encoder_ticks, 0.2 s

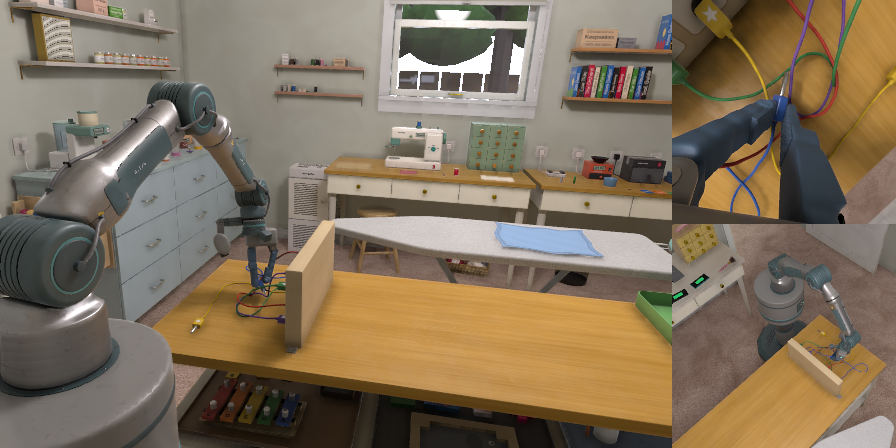R joints 32 55 81 -12 59 -28, 505 -351 828, -30 -2 -95, -7 100 0, 12. Torso joints 184. Base. Camera -684 -257 1382, 92 -24 -30, -24 -97 4
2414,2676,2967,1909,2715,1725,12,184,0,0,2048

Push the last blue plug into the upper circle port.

2406,2626,2955,1909,2772,1689,0,184,0,0,2048
